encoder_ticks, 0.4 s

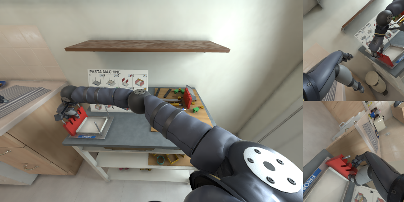R joints 86 -5 -88 44 74 -50 -7, 708 106 93, 22 -15 -96, 58 82 0, 25, tips 15 27 124, 24 68 125, 7 67 124, -10 42 58, -22 41 53. L joints 75 43 -37 56 98 -76 -46, 693 321 254, 24 -29 -93, -59 72 -38, 96, tips 15 12 123, 21 -106 124, 4 -106 125, -13 -107 122, -28 -104 102. Torso joints 674. Base. Head -33 39. Camera 122 -47 537, 65 -43 -63, -55 -84 0
3026,1994,1050,2549,2890,1475,1967,25,15,27,124,24,68,125,7,67,124,-10,42,58,-22,41,53,2905,2538,1625,2686,3161,1185,1525,96,15,12,123,21,-106,124,4,-106,125,-13,-107,122,-28,-104,102,674,0,0,2048,1669,2489

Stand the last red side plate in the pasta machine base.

3037,2000,1054,2566,2889,1462,1978,30,15,23,124,24,70,125,6,70,125,-10,41,64,-22,40,57,2905,2538,1625,2687,3162,1185,1525,96,15,12,123,21,-106,124,4,-106,125,-13,-107,122,-28,-104,102,674,0,0,2048,1670,2490
